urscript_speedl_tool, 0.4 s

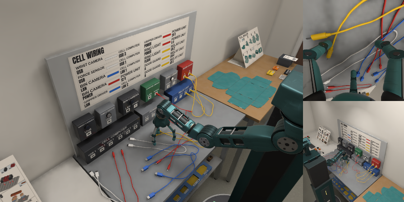R 73 944 871, 8 96 -25, 30 -26 -92, 120, tips 0 -69 152, 59 34 153, -58 34 153. Base. Camera 976, 1 61 79, 100 -1 0

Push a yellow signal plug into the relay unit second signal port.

speedl(in_tool([0.032, 0.051, 0.015, 0.00, 0.00, 0.00]), a=5)
rq_move(48)
set_thumb([0.000, 0.000, 0.000])
set_index([0.000, 0.000, 0.000])
set_middle([0.000, 0.000, 0.000])
set_base([0.000, 0.000, 0.000])
